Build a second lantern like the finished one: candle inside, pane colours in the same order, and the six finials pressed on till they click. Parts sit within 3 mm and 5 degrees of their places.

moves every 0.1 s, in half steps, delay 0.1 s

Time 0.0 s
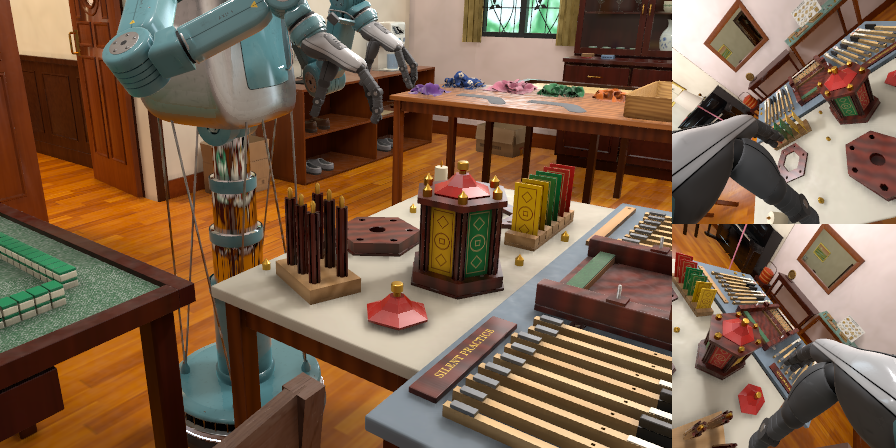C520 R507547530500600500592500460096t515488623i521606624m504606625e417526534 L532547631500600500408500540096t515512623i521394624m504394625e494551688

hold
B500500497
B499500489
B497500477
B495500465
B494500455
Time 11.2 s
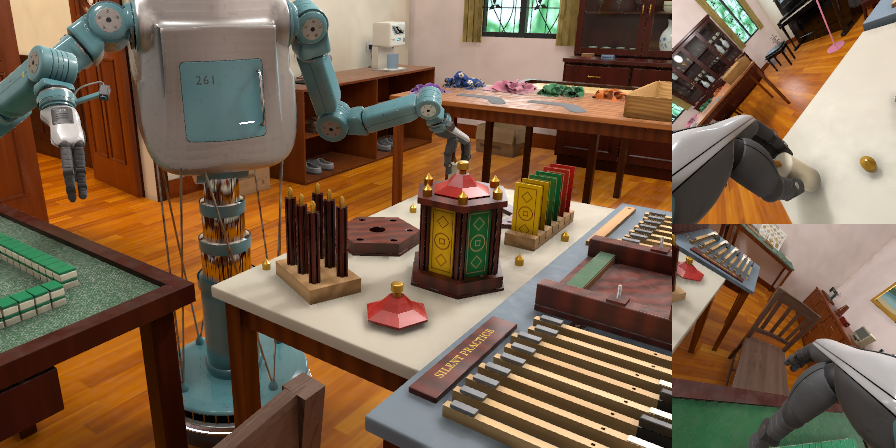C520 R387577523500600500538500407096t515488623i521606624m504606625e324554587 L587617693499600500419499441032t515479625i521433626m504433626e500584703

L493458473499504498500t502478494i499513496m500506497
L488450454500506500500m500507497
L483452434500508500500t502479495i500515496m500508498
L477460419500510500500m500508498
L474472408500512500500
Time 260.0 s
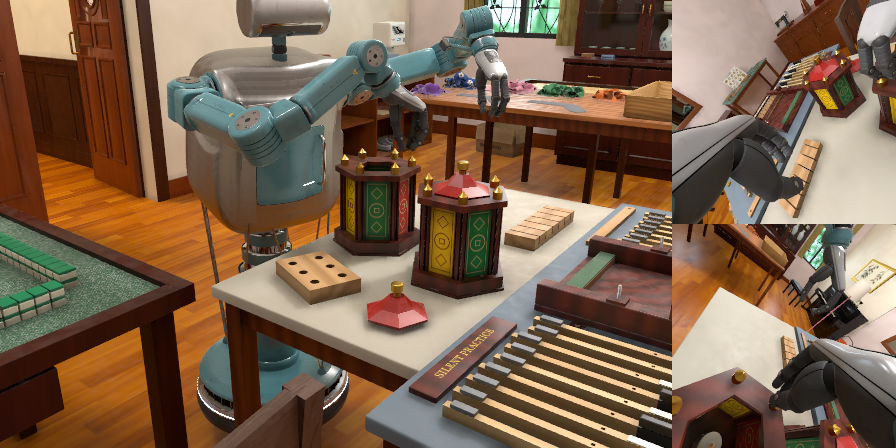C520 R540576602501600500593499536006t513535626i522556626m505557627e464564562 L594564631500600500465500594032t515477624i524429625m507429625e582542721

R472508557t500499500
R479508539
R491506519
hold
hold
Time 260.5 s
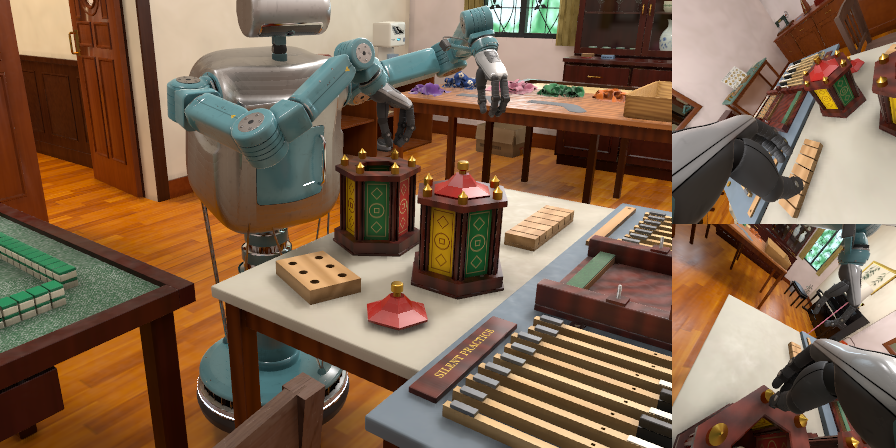C520 R535578611500600500593500536007t513534626i522556626m505557627e465566563 L594564630500600500465500594032t515477624i524429625m507429625e582542721

R500500500
hold
Ri500501500
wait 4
Ri500499500
hold
hold
Ri500501500
Ri500501500
hold
hold
Rt501504499i499499500m500499499
hold
hold
Ri500499499
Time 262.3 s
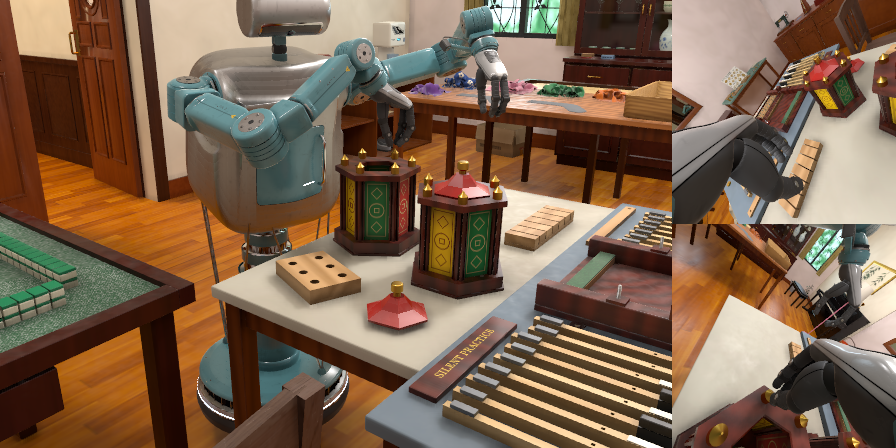C520 R535578611500600500593500536003t514538625i521555625m505556626e465566563 L594564630500600500465500594032t515477624i524429625m507429625e582542721

hold
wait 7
R500504500
R500506500
R500510500
R501514502
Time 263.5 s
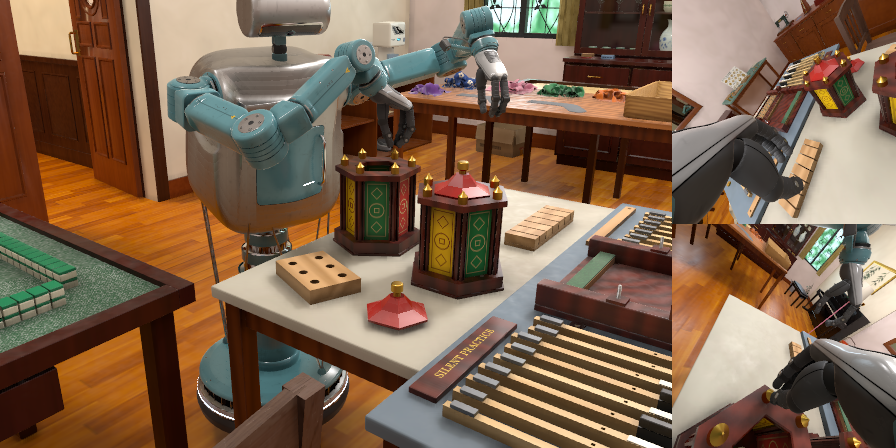C520 R535579611500600500593500536003t514538625i521555625m505556626e464567563 L594564630500600500465500594032t515477624i524429625m507429625e582542721

R501512502
R500510500
R502512499
R502516499
R499520498t500500499m499500499
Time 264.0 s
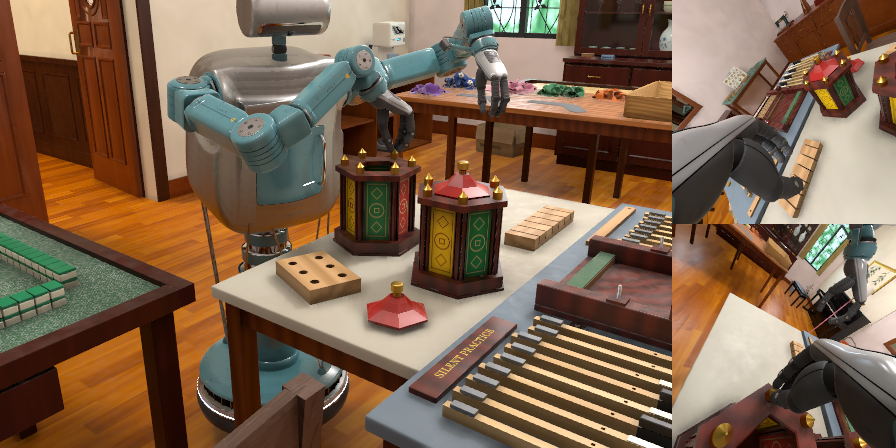C520 R536582612501600500593499536003t514538625i521555625m505556625e464568563 L594564630500600500465500594032t515477624i524429625m507429625e582542721

R499524498
R499526498t501503498m499499499
R499530498t502505498i500500501m499498500
Rt503507498m500497500
R501526496t503509498m501497501
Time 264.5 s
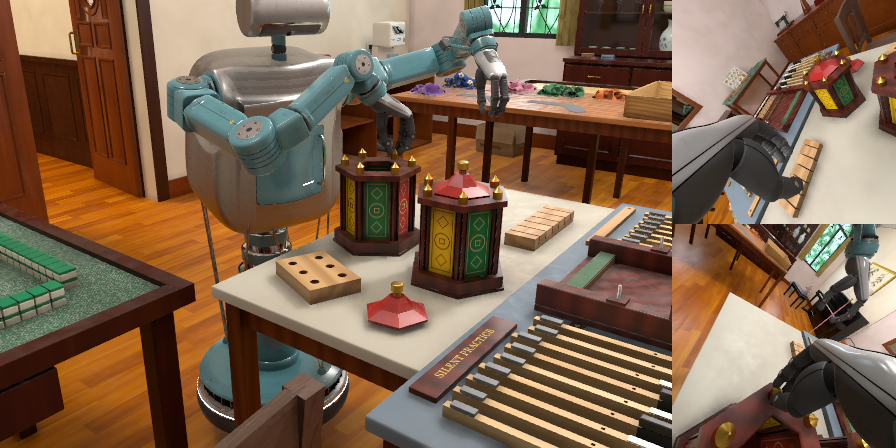C520 R536583612502600500593498536005t514536624i521556626m503556625e463570562 L593564631500600500465500594032t515477624i524429625m507429625e582542721

hold
hold
Rt501502500i500499499m501500499
R499522498t501500500i500501500m500501500
R499514498
R499500498m500500501
